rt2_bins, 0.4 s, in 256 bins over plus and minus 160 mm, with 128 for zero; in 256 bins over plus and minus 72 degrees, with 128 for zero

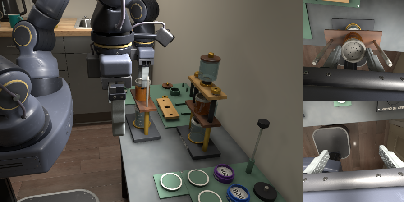R 303 -321 272, 0 0 -100, 0 -100 0, 110. L 422 2 193, 0 0 -100, -2 -100 0, 53. Base. Camera 276 -710 503, 22 86 -47, 97 -22 4

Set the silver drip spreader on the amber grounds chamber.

0 128 128 128 128 128 128 0 128 128 119 128 128 128 145 128 128 128
